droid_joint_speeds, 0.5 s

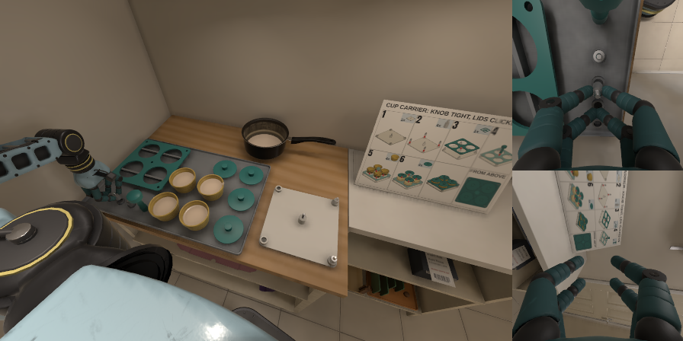R joints -34 29 31 135 49 -31 -7, 471 -374 631, 98 8 -20, 20 2 98, 36, tips 19 -26 131, 19 26 131, -19 26 131, -19 -26 131. L joints 85 121 -108 93 92 -68 -15, 184 647 470, 0 0 -100, -97 -25 0, 9, tips 19 12 130, 19 -13 130, -19 -6 130, -19 4 130. Torso joints 714. Base. Head 32 49. Camera 117 42 1011, 56 34 -75, 52 -85 0

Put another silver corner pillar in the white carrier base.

[0.00, 0.00, 0.00, 0.00, 0.00, 0.00, 0.00, 0.68, 0.000, 0.000, 0.000, 0.000, 0.000, 0.000, 0.000, 0.000, 0.000, 0.000, 0.000, 0.000, -0.07, -0.13, 0.43, 0.21, 0.00, -0.37, 0.31, 1.00, 0.000, 0.000, 0.000, 0.000, 0.000, 0.000, 0.000, 0.000, 0.000, 0.000, 0.000, 0.000, -0.001, 0.000, 0.000, 0.000, 0.00, 0.00]
